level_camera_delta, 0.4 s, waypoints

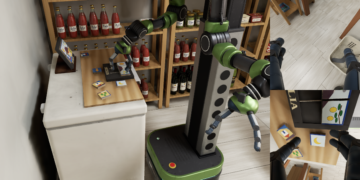R -89 596 1174, -17 97 -14, 94 21 28, 64, tips 0 -41 145, 12 40 147, -12 40 147. L 302 524 545, -38 67 -63, -78 13 61, 126, tips 0 75 145, 12 -74 147, -12 -74 147. Base. Camera 1536, 0 53 85, 100 1 0

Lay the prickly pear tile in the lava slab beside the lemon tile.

R426527344514473488501t500500500i500500500m500500500 L499501499 B500500500
